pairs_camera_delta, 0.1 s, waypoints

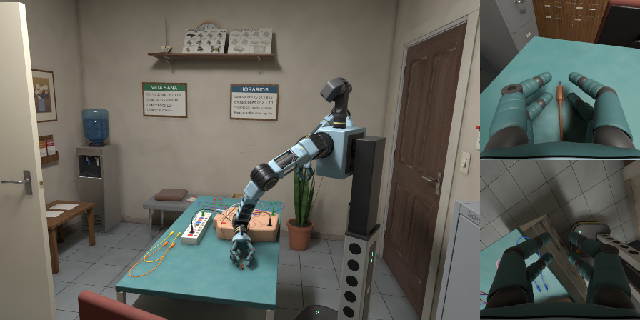R 429 124 2039, 5 97 26, 79 12 -61, 24, tips 18 -20 131, 19 20 131, -19 20 131, -19 -20 131. L 12 424 1294, 5 59 -80, -100 -1 -7, 24, tips 19 20 131, 19 -20 131, -19 -20 131, -19 20 131. Base. Camera 693, 2 -98 -19

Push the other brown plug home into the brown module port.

R: position x=+0 y=+0 z=+0 rotation rx=+0.0 ry=+0.3 rz=-0.1 grip=-1 index index_x=+0 index_y=+0 index_z=+0 middle middle_x=+0 middle_y=+0 middle_z=+0 ring ring_x=+0 ring_y=+0 ring_z=+0 | L: position x=+0 y=+3 z=+1 rotation rx=-0.5 ry=+0.4 rz=+0.3 index index_x=+0 index_y=+0 index_z=+0 middle middle_x=+0 middle_y=-1 middle_z=+0 ring ring_x=+0 ring_y=+0 ring_z=+0 | base forward=+0 left=+0 turn_left=+0.0
